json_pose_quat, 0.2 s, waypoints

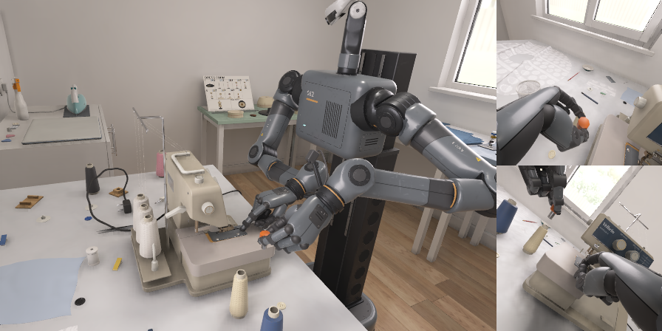R 435 153 819, 43 -2 -90, 90 -6 43, 0, tips 35 78 94, 29 109 121, 6 40 65, -13 38 60. L 512 303 913, 42 -60 -69, -72 -68 15, 6, tips 17 -31 123, 25 -62 124, 6 -45 64, -14 -43 56. Base. Camera 849 767 1312, -47 -79 -38, -87 49 6
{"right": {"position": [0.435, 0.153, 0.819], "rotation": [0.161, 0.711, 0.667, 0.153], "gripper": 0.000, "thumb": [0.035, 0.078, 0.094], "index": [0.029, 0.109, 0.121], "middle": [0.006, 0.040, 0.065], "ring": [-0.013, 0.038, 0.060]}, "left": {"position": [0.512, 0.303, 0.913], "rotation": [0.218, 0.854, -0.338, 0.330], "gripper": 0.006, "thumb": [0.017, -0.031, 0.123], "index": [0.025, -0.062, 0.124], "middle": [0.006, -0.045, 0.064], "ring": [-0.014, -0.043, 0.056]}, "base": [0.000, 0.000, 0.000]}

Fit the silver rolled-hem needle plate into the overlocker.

{"right": {"position": [0.445, 0.151, 0.813], "rotation": [0.158, 0.713, 0.668, 0.145], "thumb": [0.035, 0.078, 0.095], "index": [0.029, 0.106, 0.122]}, "left": {"position": [0.513, 0.304, 0.912], "rotation": [0.218, 0.854, -0.338, 0.329], "gripper": 0.000, "thumb": [0.020, -0.044, 0.119], "index": [0.024, -0.050, 0.120]}}
